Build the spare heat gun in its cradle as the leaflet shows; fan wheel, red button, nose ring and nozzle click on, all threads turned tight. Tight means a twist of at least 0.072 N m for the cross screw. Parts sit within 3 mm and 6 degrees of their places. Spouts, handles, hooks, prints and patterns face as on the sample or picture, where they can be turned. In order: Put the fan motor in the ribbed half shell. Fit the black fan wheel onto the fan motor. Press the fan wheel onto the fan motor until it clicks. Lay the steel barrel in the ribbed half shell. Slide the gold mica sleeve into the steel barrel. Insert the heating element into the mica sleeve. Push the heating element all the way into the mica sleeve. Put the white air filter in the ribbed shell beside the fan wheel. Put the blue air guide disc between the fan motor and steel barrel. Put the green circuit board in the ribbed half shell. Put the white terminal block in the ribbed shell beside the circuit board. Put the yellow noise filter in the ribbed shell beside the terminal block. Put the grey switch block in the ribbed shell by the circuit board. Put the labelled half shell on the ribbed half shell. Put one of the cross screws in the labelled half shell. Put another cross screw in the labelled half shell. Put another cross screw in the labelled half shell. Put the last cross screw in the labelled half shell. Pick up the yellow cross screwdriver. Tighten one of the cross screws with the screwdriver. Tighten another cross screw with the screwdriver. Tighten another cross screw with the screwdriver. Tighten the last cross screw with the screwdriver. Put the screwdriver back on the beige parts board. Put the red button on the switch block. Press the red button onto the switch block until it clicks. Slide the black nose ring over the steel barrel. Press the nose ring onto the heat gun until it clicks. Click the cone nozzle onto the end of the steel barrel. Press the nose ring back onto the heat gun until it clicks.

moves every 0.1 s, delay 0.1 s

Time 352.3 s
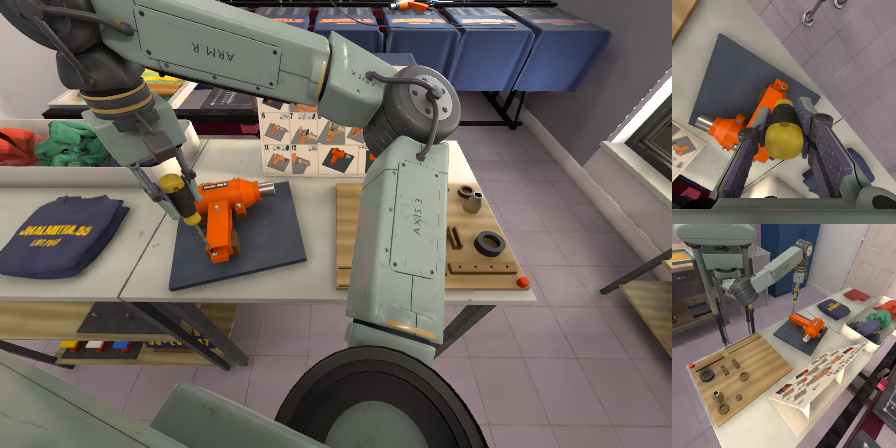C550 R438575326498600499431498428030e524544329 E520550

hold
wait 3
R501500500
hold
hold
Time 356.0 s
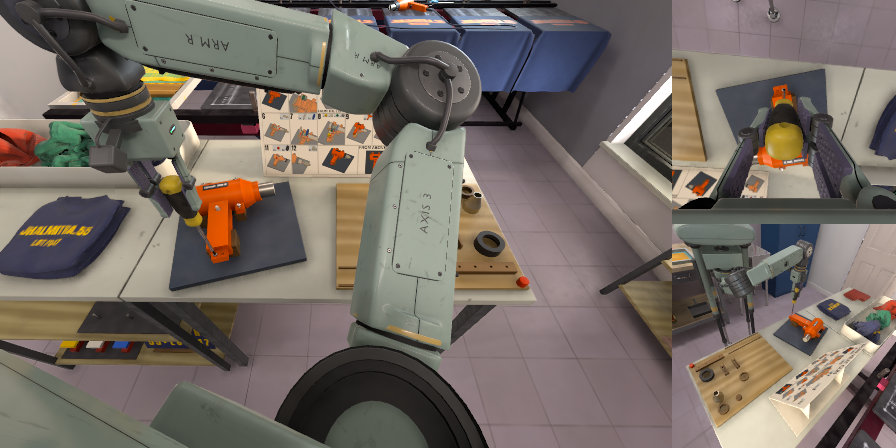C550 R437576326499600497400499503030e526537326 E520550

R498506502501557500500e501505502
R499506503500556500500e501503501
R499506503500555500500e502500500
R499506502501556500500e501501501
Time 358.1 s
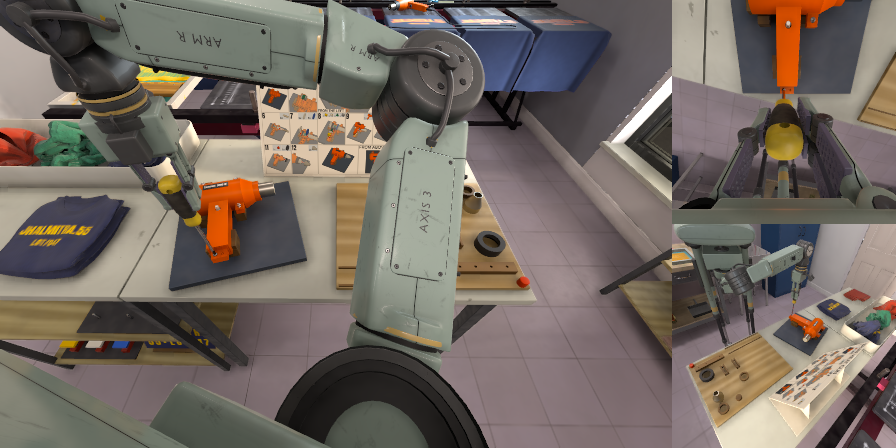C550 R437575328500600501596500527030e525535325 E520550

R500489500501462500500
R499489500500452499500
R499492505500448499500
R501494513500447500500e497512506
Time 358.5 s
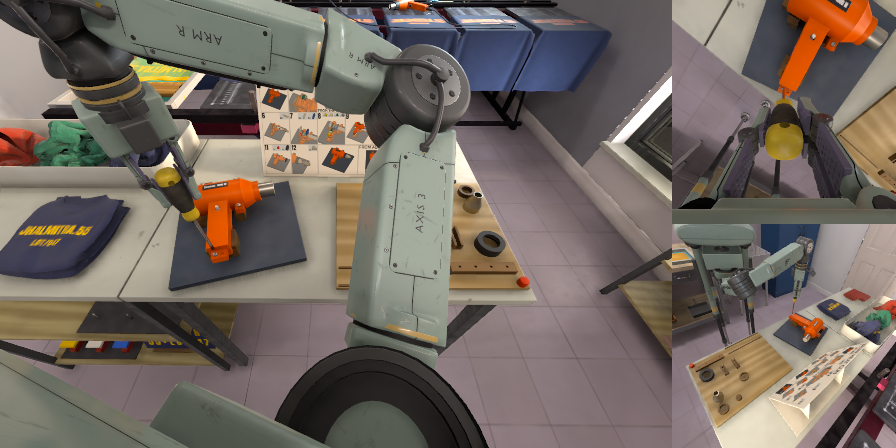C550 R437572328499600502569499572030e523539327 E520550

R503497522500448500500e500509504
R504498529500448500500e502505502
R504500531500448500500e500507503
R505500532500448500500e501503501
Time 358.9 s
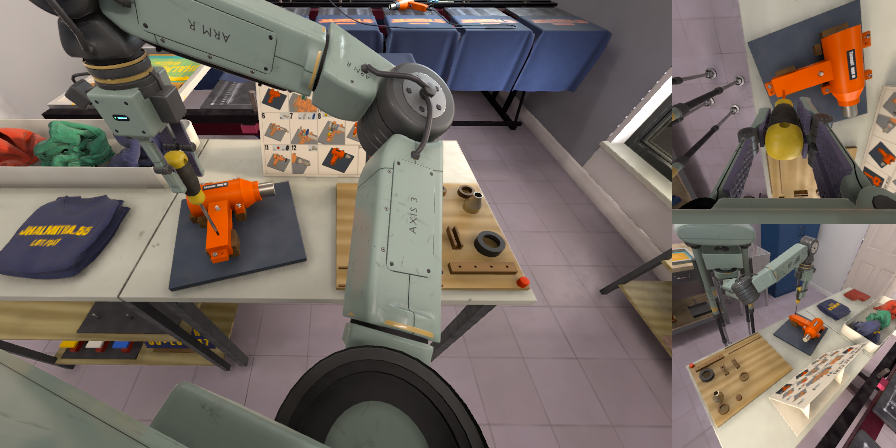C550 R437570336498600501496499600030e522544330 E520550

R505500532500447500500e499503501
R505500530501448500500e496506503
R505501529501447500500e497502501
R505500528500448500500e496499500
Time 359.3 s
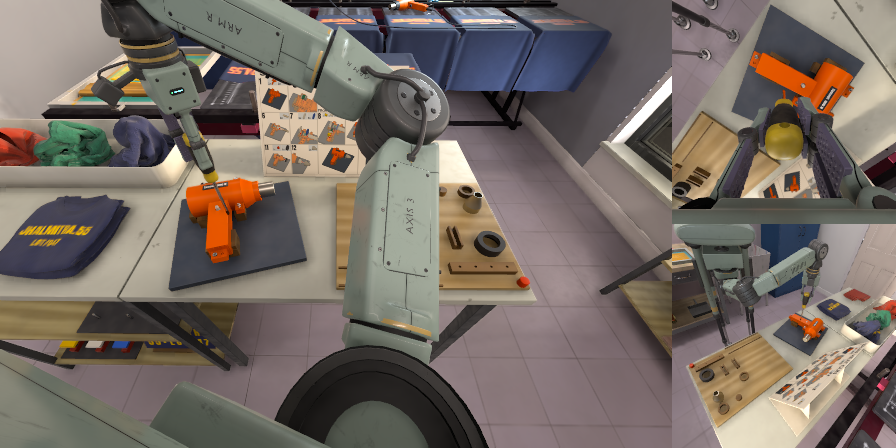C550 R440570350498600499427499568030e521546331 E520550

R505501523500446500500e497494498
R503503516501446500500e500489496
R503504509501448500500e501496498
R502505504500452500500e500506502
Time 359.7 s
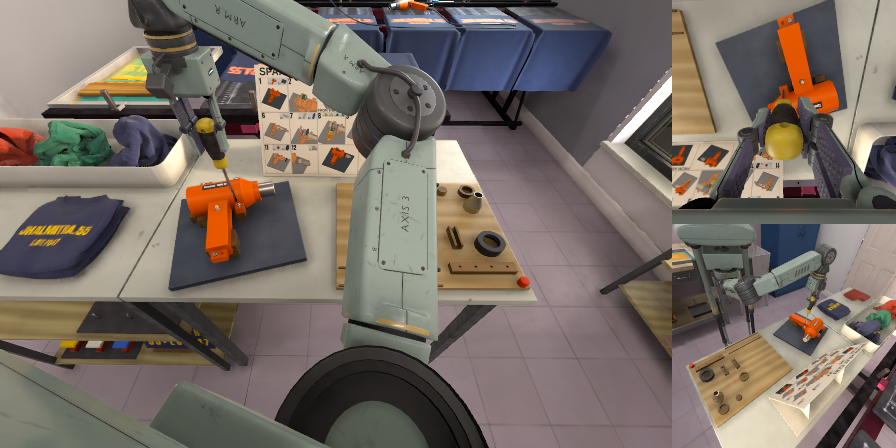C550 R442571360499600498400499495030e520544330 E520550

R501505501500463500500e500503501
R500503500500476500500e502493497
R500501499500487500500
hold
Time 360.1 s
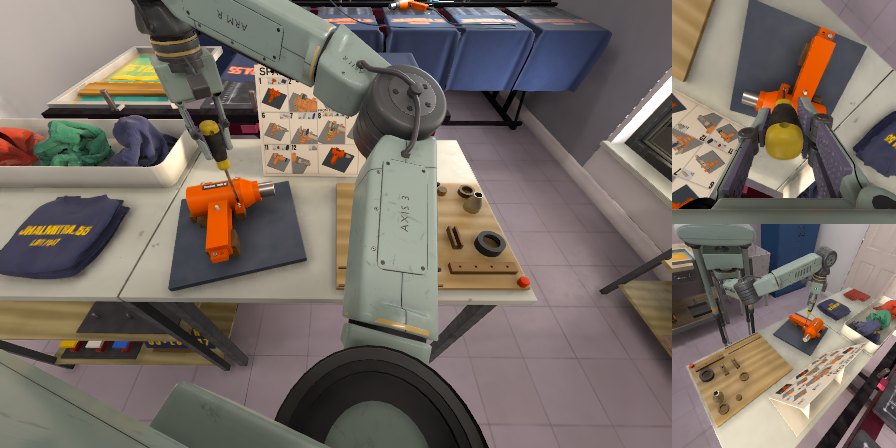C550 R442573361500600498418499442030e520544330 E520550

hold
hold
R499499500500500500500
R499500500500499500500
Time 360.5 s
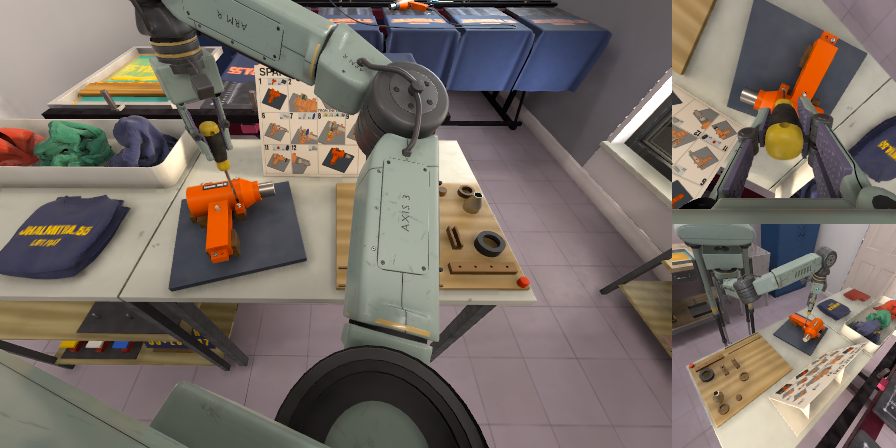C550 R442573361500600498420499439030e520543330 E520550

R499502500
R500503499
R500504499
R500504500
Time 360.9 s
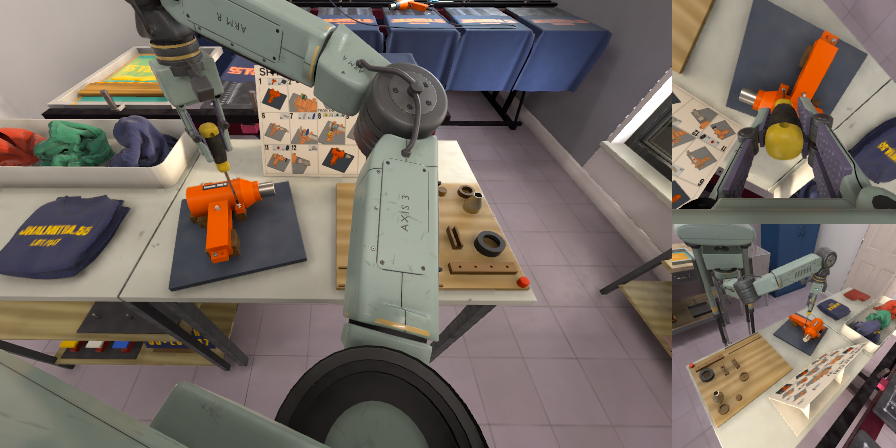C550 R442574361501600498421499439030e520544330 E520550

R500504501
R500503500
hold
hold
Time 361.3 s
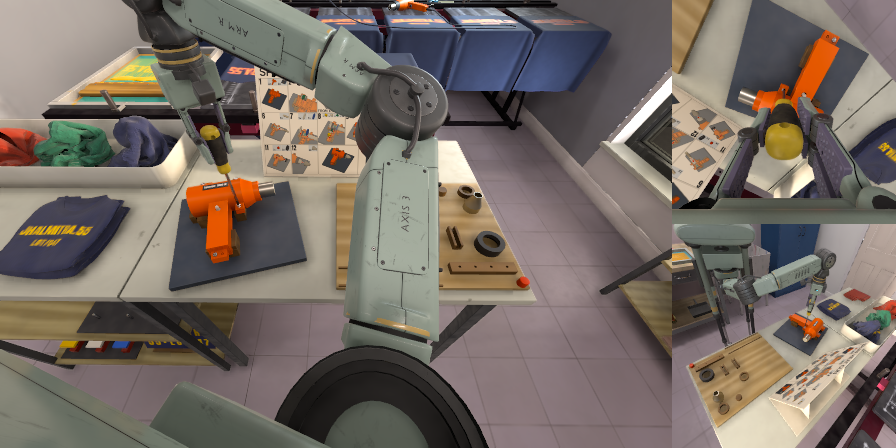C550 R442575361500600498421499439030e521544330 E520550

hold
R499503500500512500500
R499503500500525500500
R499503500500539500500
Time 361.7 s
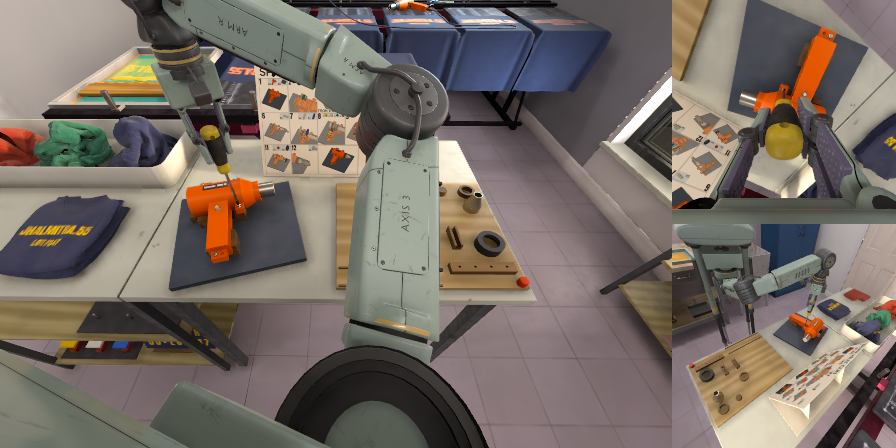C550 R442575361500600498414499449030e521544330 E520550

R499503500500550500500
R498503500500555500500
R498503500500556500500
R498503501500556500500
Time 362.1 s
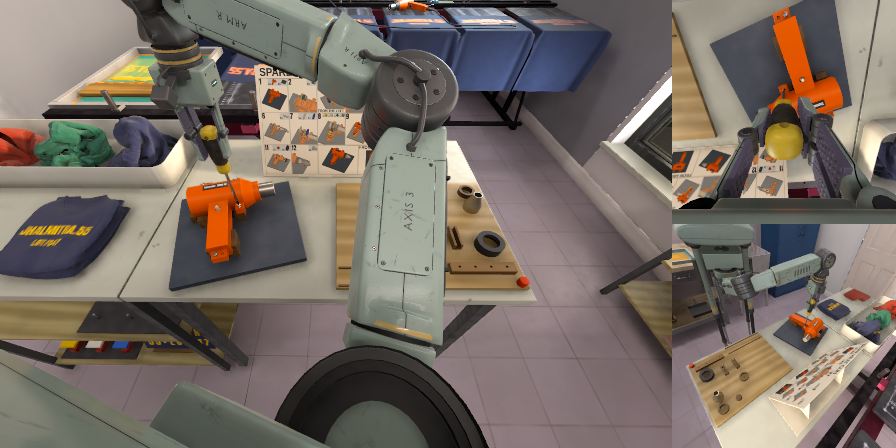C550 R441575361499600498402499521030e522540328 E520550

R498503501500556500500e501495497
R499503502500557500500
R499503502500558500500e501501501
R499503502500558500500
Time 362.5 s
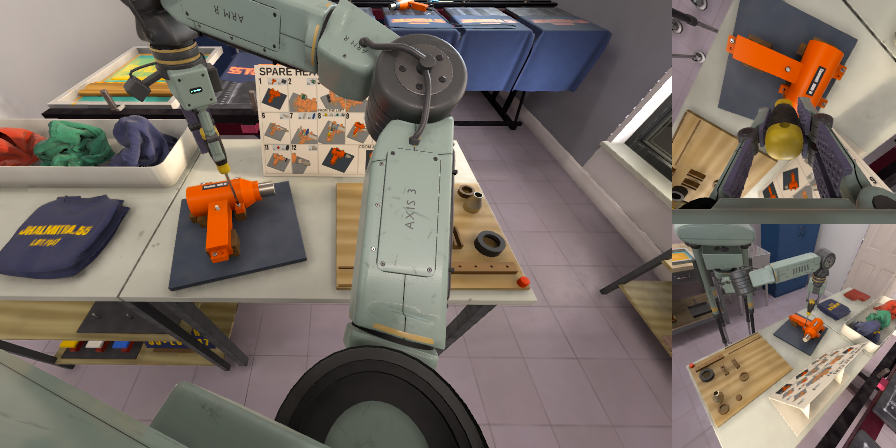C550 R441575361498600499450500586030e522536326 E520550

R499503502500557500500e500503502
R500503502500557500500e500503501
R501503502500556500500e500502501
R501503502500556500500e500500500
